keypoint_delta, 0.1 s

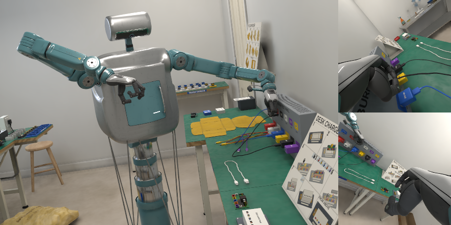R -172 253 1555, 25 97 -8, 91 -26 -32, 18, tips 17 24 106, 17 70 108, 7 44 74. L 418 462 1823, -8 98 -18, -7 18 98, 0, tips 17 -38 106, 19 -52 108, 7 -45 63. Base. Camera 1424, -3 20 98, 99 15 0

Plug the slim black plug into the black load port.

R500500500495501501504499498t500500500i500500500m500500500 L500500499501500502501500502t501493496i501508496m500499499
